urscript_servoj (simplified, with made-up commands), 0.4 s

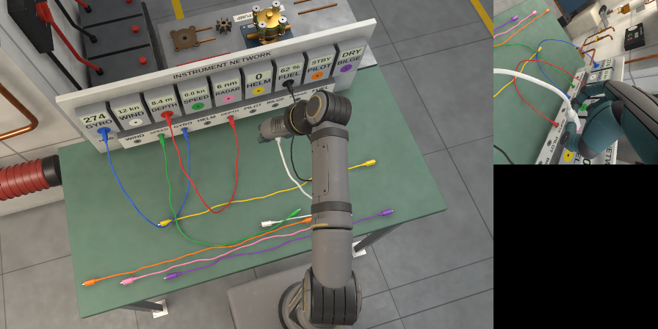R joints 53 -6 34 90 34 80 -100, 435 -24 350, 26 -22 -94, 30 94 -14, 3, tips 15 27 90, 20 46 92, 6 38 52. Torso joints 580. Base. Camera 71 149 1181, 35 -10 -93, -29 -96 -1
servoj([0.9302, -0.1074, 0.6000, 1.5742, 0.5860, 1.4002, -1.7466])
rq_move(246)
set_thumb([0.015, 0.027, 0.090])
set_index([0.020, 0.046, 0.092])
set_middle([0.006, 0.038, 0.052])
set_torso([0.580])
set_base([0.000, 0.000, 0.0000])

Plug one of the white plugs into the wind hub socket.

servoj([0.7673, 0.0061, 0.7411, 1.6478, 0.5901, 1.1842, -1.6752])
rq_move(255)
set_thumb([0.017, 0.041, 0.083])
set_index([0.018, 0.034, 0.083])
set_base([0.000, 0.000, -0.0002])
